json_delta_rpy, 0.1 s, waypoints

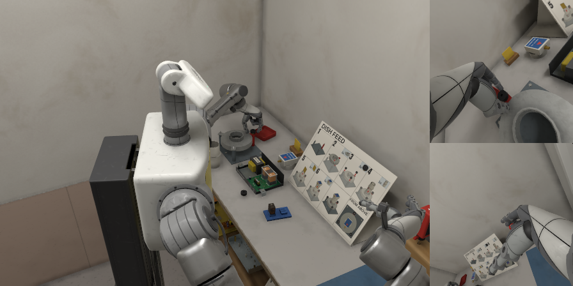R 577 -105 436, -7 97 -24, 99 4 -12, 104, tips 9 -10 133, 25 112 135, 7 113 135, -11 113 131. L 336 814 91, -1 0 -100, -100 -4 1, 20, tips 14 -26 134, 16 -76 136, 7 -47 80, -11 -43 71. Base. Camera 145 -897 1165, 0 83 -55, 100 -3 -4

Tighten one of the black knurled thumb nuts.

{"right": {"position": {"x": 1.4, "y": -0.1, "z": -0.8}, "rotation": {"roll": 0.0, "pitch": 0.0, "yaw": -0.1}}, "left": {"position": {"x": 0.6, "y": 0.3, "z": -0.7}, "rotation": {"roll": 0.1, "pitch": -0.3, "yaw": 28.5}, "grip": 0.20, "thumb": {"thumb_x": -0.3, "thumb_y": 0.0, "thumb_z": 0.0}, "index": {"index_x": -0.1, "index_y": 0.0, "index_z": 0.0}, "middle": {"middle_x": -0.1, "middle_y": -0.1, "middle_z": 0.3}, "ring": {"ring_x": 0.0, "ring_y": 0.0, "ring_z": 0.1}}, "base": {"forward": 0.5, "left": -0.5, "turn_left": 0.0}}
